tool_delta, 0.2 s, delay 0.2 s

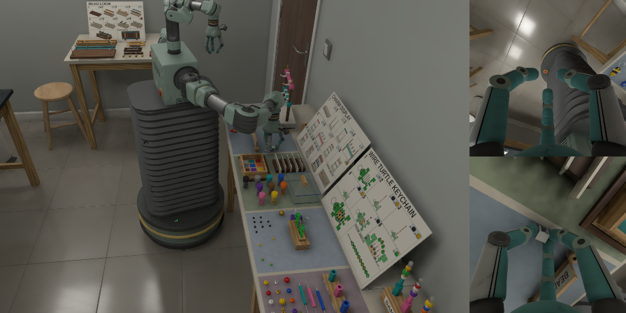R 207 1043 1448, 2 99 -15, -99 0 -16, 13, tips 0 -25 148, 8 5 147, -7 5 147. L -102 831 2121, 0 100 0, 95 0 -32, 32, tips 0 24 146, 21 -12 147, -21 -12 147. Base. Camera 1867, 2 61 80, 100 -3 0

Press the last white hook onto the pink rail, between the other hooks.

R494491422500500501487t500506498i499497500m501497499 L500500500500500500500t500500500i500500500m500500500 B500500500
